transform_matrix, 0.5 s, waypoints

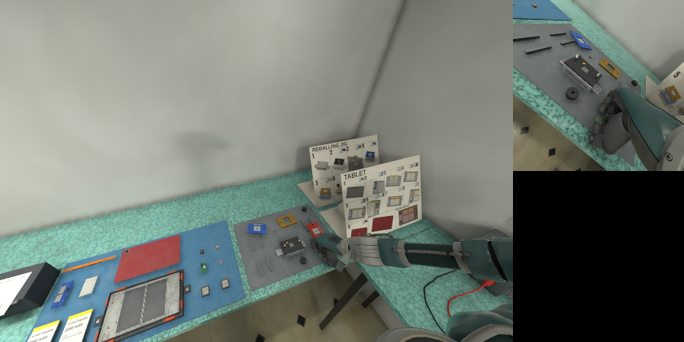R 354 -384 -5, 1 8 -100, 99 13 2, 11, tips 17 29 106, 18 65 108, 6 44 74, -10 40 66, -22 39 60. Base. Camera 131 -37 652, 75 -29 -60, -37 -93 0
matrix: -0.131 0.991 0.015 0.354 0.988 0.130 0.080 -0.384 0.077 0.025 -0.997 -0.005; gripper: 0.011; thumb: 0.017 0.029 0.106; index: 0.018 0.065 0.108; middle: 0.006 0.044 0.074; ring: -0.010 0.040 0.066; little: -0.022 0.039 0.060
base: 0.000 0.000 0.000

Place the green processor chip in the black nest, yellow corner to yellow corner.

matrix: -0.131 0.991 0.012 0.354 0.988 0.130 0.080 -0.384 0.078 0.023 -0.997 -0.006; gripper: 0.003; thumb: 0.017 0.034 0.106; index: 0.018 0.060 0.108; ring: -0.010 0.040 0.065; little: -0.021 0.039 0.060
